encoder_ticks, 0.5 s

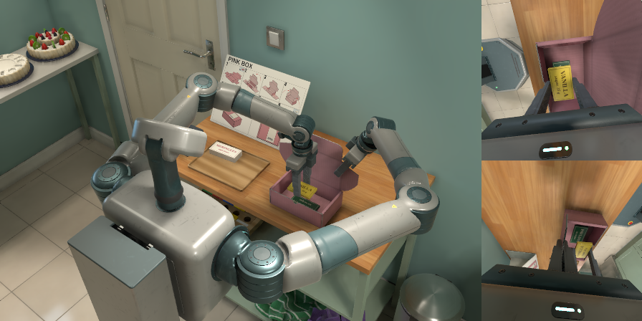R joints 87 31 -88 76 108 -70 -48, 720 -95 155, 0 47 -88, -100 1 1, 3. L joints 98 12 -110 88 97 -71 -15, 635 0 99, 4 0 -100, 100 3 4, 54. Torso joints 711. Base. Camera -467 -660 1301, 59 49 -64, 61 -79 -5
3042,2396,1043,2911,3278,1246,1503,3,3169,2186,797,3049,3148,1235,1880,54,711,0,0,2048

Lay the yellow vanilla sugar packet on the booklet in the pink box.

3044,2396,1044,2911,3280,1244,1503,0,3107,2165,761,3015,3098,1288,1871,51,709,0,0,2048
